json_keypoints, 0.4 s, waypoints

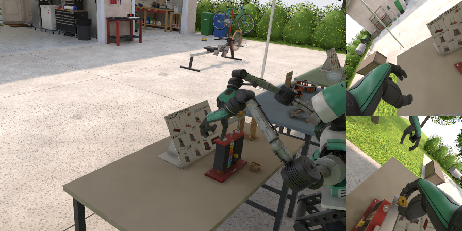R 571 32 335, 1 0 -100, 26 97 0, 23, tips 15 27 124, 24 65 125, 6 65 125, -10 43 56, -22 42 51. L 540 339 362, 0 0 -100, -100 1 0, 48, tips 15 -15 124, 24 -78 126, 6 -78 125, -10 -41 66, -21 -39 60. Base. Camera 230 1488 907, 37 -85 -37, -91 -41 5
{"right": {"points": [570.0, 32.1, 455.4, 565.6, 11.1, 335.4, 576.6, 52.5, 335.4], "thumb": [14.9, 27.1, 124.1], "index": [23.7, 65.2, 125.5], "middle": [6.1, 64.7, 125.2], "ring": [-9.9, 42.9, 56.0], "little": [-21.8, 41.9, 50.8]}, "left": {"points": [539.4, 338.4, 481.8, 505.8, 338.9, 361.7, 573.8, 338.2, 361.9], "thumb": [14.9, -15.1, 124.4], "index": [24.2, -78.0, 125.7], "middle": [6.3, -78.4, 125.1], "ring": [-9.7, -40.6, 65.9], "little": [-21.0, -38.9, 59.6]}, "base": [0.0, 0.0, 0.000]}

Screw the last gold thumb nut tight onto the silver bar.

{"right": {"points": [569.2, 24.7, 451.4, 566.3, 11.0, 331.4, 573.7, 38.4, 331.4], "thumb": [16.0, 39.0, 121.3], "index": [22.7, 58.0, 123.6], "middle": [5.9, 59.6, 123.1], "ring": [-10.0, 42.8, 55.9], "little": [-21.1, 41.1, 51.4]}, "left": {"points": [539.1, 339.0, 480.8, 505.8, 339.2, 360.7, 573.7, 338.2, 361.0], "thumb": [15.0, -14.5, 124.6], "middle": [6.3, -78.4, 125.0], "ring": [-9.8, -40.7, 65.9], "little": [-20.7, -38.8, 59.6]}, "base": [-0.2, 0.0, 0.000]}
